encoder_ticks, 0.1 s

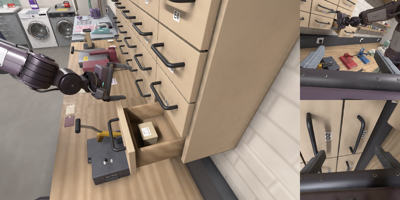R joints 152 -16 118 119 43 -20 89, 530 -513 105, 84 -37 -39, -41 3 -91, 110. L joints 53 40 -12 127 -60 24 -70, 376 0 182, 1 -100 -7, -95 -3 31, 110. Torso joints 860. Camera 94 -839 454, 70 35 -63, 46 -89 2
3774,1860,3392,3404,2534,1825,3062,110,2650,2499,1912,3495,1363,2322,1247,110,860

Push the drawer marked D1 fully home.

done
